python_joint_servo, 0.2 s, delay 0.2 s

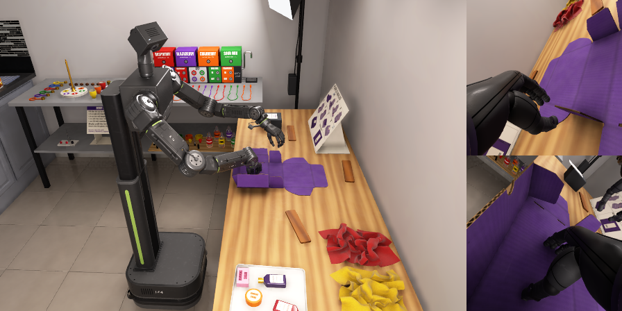R joints 43 22 -62 70 74 -53 -46, 525 -33 13, 0 0 -100, 24 97 1, 79, tips 14 -4 104, 18 86 105, 3 90 104, -11 85 102, -23 85 87. L joints 39 23 -35 72 49 -47 -24, 652 140 100, 23 -5 -97, -74 63 -21, 27, tips 13 -20 104, 17 -58 105, 3 -61 105, -10 -62 102, -23 -63 92. Torso joints 856. Base. Camera 567 -1559 1037, -7 86 -51, 100 7 -3
right.servo_j([0.757, 0.383, -1.078, 1.228, 1.289, -0.918, -0.803])
right.gripper.move(0.079)
right.move_thumb(0.014, -0.004, 0.104)
right.move_index(0.018, 0.086, 0.105)
right.move_middle(0.003, 0.090, 0.104)
right.move_ring(-0.011, 0.085, 0.102)
right.move_little(-0.023, 0.085, 0.087)
left.servo_j([0.674, 0.401, -0.605, 1.262, 0.860, -0.828, -0.411])
left.gripper.move(0.027)
left.move_thumb(0.013, -0.020, 0.104)
left.move_index(0.017, -0.058, 0.105)
left.move_middle(0.003, -0.061, 0.105)
left.move_ring(-0.010, -0.062, 0.102)
left.move_little(-0.023, -0.063, 0.092)
torso.move(0.856)
base.move(0.000, 0.000, 0.000)

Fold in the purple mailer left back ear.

right.servo_j([0.753, 0.374, -1.081, 1.205, 1.295, -0.916, -0.822])
right.gripper.move(0.064)
right.move_thumb(0.011, -0.003, 0.104)
right.move_index(0.018, 0.085, 0.104)
right.move_middle(0.004, 0.084, 0.106)
right.move_ring(-0.011, 0.086, 0.102)
right.move_little(-0.023, 0.084, 0.088)
left.servo_j([0.736, 0.437, -0.689, 1.243, 1.056, -0.907, -0.793])
left.gripper.move(0.030)
left.move_thumb(0.013, -0.018, 0.105)
left.move_index(0.018, -0.061, 0.105)
left.move_little(-0.023, -0.062, 0.092)
